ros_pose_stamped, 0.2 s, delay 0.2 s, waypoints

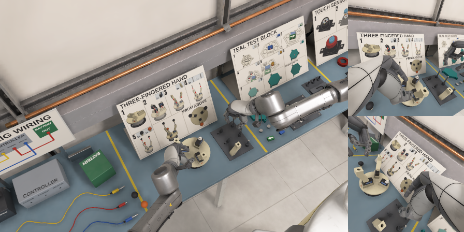R 580 -115 198, -2 11 -99, 95 31 1, 17, tips 15 27 134, 16 74 135, 7 47 80, -11 44 71. L 580 117 196, -13 -63 -77, -98 20 0, 16, tips 15 -28 134, 17 -74 136, 7 -46 80, -11 -44 71. Camera 131 446 1407, 44 -27 -85, -59 -81 -5
right_pose: {position: {x: 0.5796, y: -0.1153, z: 0.1978}, orientation: {x: -0.584, y: -0.810, z: -0.038, w: 0.041}}
right_gripper: {position: 0.0175}
right_thumb: {thumb_x: 0.0147, thumb_y: 0.0271, thumb_z: 0.1339}
right_index: {index_x: 0.0164, index_y: 0.0743, index_z: 0.1354}
right_middle: {middle_x: 0.0068, middle_y: 0.0472, middle_z: 0.0801}
right_ring: {ring_x: -0.0106, ring_y: 0.0436, ring_z: 0.0710}
left_pose: {position: {x: 0.5805, y: 0.1167, z: 0.1961}, orientation: {x: 0.594, y: -0.730, z: 0.216, w: 0.262}}
left_gripper: {position: 0.0160}
left_thumb: {thumb_x: 0.0148, thumb_y: -0.0279, thumb_z: 0.1342}
left_index: {index_x: 0.0165, index_y: -0.0737, index_z: 0.1356}
left_middle: {middle_x: 0.0072, middle_y: -0.0465, middle_z: 0.0800}
left_ring: {ring_x: -0.0106, ring_y: -0.0436, ring_z: 0.0712}

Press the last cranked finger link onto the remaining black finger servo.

right_pose: {position: {x: 0.5701, y: -0.1464, z: 0.1964}, orientation: {x: -0.642, y: -0.746, z: -0.117, w: 0.132}}
right_gripper: {position: 0.0173}
right_thumb: {thumb_x: 0.0146, thumb_y: 0.0268, thumb_z: 0.1339}
right_index: {index_x: 0.0162, index_y: 0.0746, index_z: 0.1354}
right_middle: {middle_x: 0.0067, middle_y: 0.0474, middle_z: 0.0804}
right_ring: {ring_x: -0.0106, ring_y: 0.0436, ring_z: 0.0711}
left_pose: {position: {x: 0.5588, y: 0.0214, z: 0.1906}, orientation: {x: 0.605, y: -0.721, z: 0.220, w: 0.257}}
left_gripper: {position: 0.0159}
left_thumb: {thumb_x: 0.0150, thumb_y: -0.0279, thumb_z: 0.1343}
left_index: {index_x: 0.0166, index_y: -0.0736, index_z: 0.1352}
left_middle: {middle_x: 0.0072, middle_y: -0.0466, middle_z: 0.0803}
left_ring: {ring_x: -0.0106, ring_y: -0.0439, ring_z: 0.0705}
